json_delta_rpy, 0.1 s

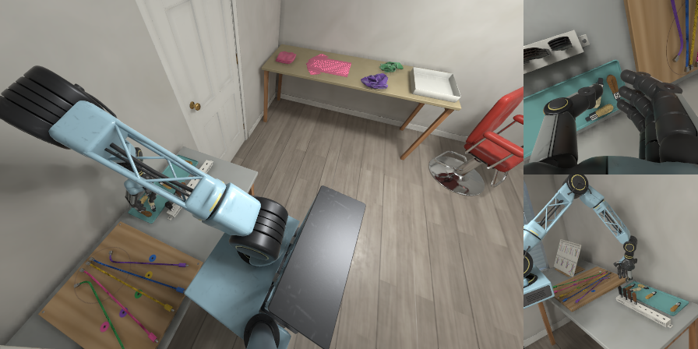R 706 66 106, -3 33 -95, 25 92 31, 26, tips 0 -26 176, 30 24 178, 0 24 178, -30 23 178. Base. Camera -25 141 968, 28 -50 -82, -87 -49 0

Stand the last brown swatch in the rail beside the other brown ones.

{"arm": {"position": {"x": 9.7, "y": 9.0, "z": -11.8}, "rotation": {"roll": -3.2, "pitch": -1.0, "yaw": 4.6}}}
